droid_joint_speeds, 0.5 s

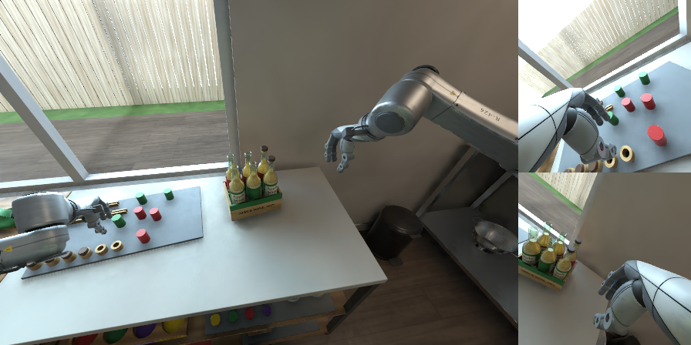R joints 60 66 -37 110 -114 82 -138, 604 -219 1132, 0 0 -100, 98 18 0, 35, tips 14 25 134, 26 76 136, 7 77 135, -11 44 71. L joints 7 90 -38 124 28 -55 89, 518 510 944, 3 1 -100, -91 -42 -3, 42, tips 14 -22 134, 26 -80 136, 7 -80 135, -11 -43 71. Torso joints 779. Base. Camera 140 2 1487, 76 1 -65, 1 -100 0

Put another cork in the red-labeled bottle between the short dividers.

[0.00, 0.00, 0.00, 0.00, 0.00, 0.00, 0.00, 0.66, 0.000, 0.000, 0.000, 0.000, 0.000, 0.000, 0.000, 0.000, 0.000, 0.000, 0.000, 0.000, -0.36, 0.06, 0.04, -0.36, -0.18, 0.35, 0.29, 0.59, 0.000, 0.000, 0.000, 0.000, 0.000, 0.000, 0.000, 0.000, 0.000, 0.000, 0.000, 0.000, -0.001, 0.000, 0.000, 0.000]
